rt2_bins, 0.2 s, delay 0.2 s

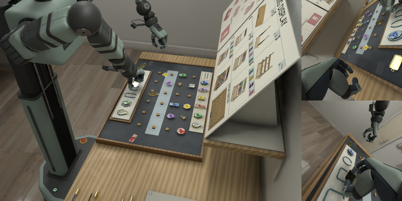R 370 24 56, -2 0 -100, 26 97 0, 14, tips 15 21 91, 14 56 91, 5 38 54, -8 36 48. L 409 304 83, 0 1 -100, -92 38 0, 7, tips 15 -25 91, 15 -54 92, 5 -36 63, -8 -34 55. Base. Camera 705 -895 805, -21 73 -65, 97 26 -3

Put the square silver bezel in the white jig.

0 127 129 125 128 128 137 255 128 128 128 128 128 128 128 128 128 128 128 128 128 128 128 128 128 128 231 128 128 128 128 128 128 128 128 128 128 128 128 128 128 128
